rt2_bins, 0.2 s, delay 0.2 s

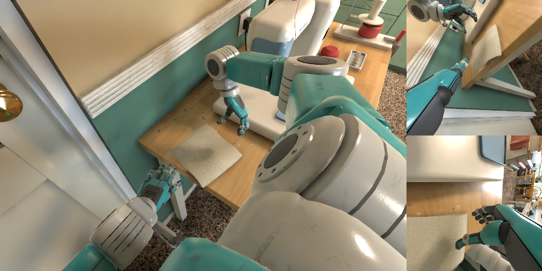R 228 -394 838, 14 40 -90, -91 -31 -28, 47, tips 10 4 82, 14 61 82, 2 61 83, -8 61 80, -19 62 71. L 244 -149 823, 14 -10 -99, -34 93 -14, 20, tips 37 -68 49, 17 -95 64, 3 -101 67, -12 -95 65, -26 -81 56. Head -55 52. Camera 81 -65 1253, 35 -50 -79, -82 -57 0

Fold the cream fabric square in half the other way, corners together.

0 132 127 129 125 127 156 123 128 125 128 128 126 128 128 127 128 128 127 128 128 126 128 128 128 128 128 128 128 177 128 128 128 128 128 128 128 128 128 128 128 128 128 128 128 128 128
